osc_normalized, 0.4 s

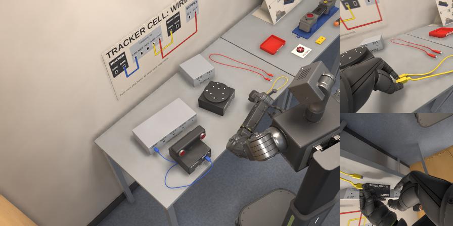R 387 -120 86, 91 39 16, -10 56 -82, 15, tips 13 20 104, 13 58 106, 5 37 62, -8 34 55, -18 33 50. L 507 -129 58, 13 -44 -89, -97 -24 -2, 0, tips 13 -30 105, 14 -47 105, 5 -37 55, -8 -34 49, -18 -34 44. Base. Camera -468 759 1663, 57 -20 -79, -46 -88 -11

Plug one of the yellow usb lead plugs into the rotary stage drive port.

[0.373, 0.338, 0.157, -0.080, -0.006, -0.056, 0.62, 0.000, 0.000, 0.000, 0.000, 0.000, 0.000, 0.000, 0.000, 0.000, 0.000, 0.000, 0.000, 0.000, 0.000, 0.000, 0.141, 0.280, 0.278, 0.282, 0.080, -0.223, 0.99, 0.011, -0.042, -0.016, 0.011, 0.039, -0.016, 0.000, -0.004, -0.011, -0.005, -0.010, -0.016, -0.001, -0.006, -0.006, 0.000, 0.000, 0.000]
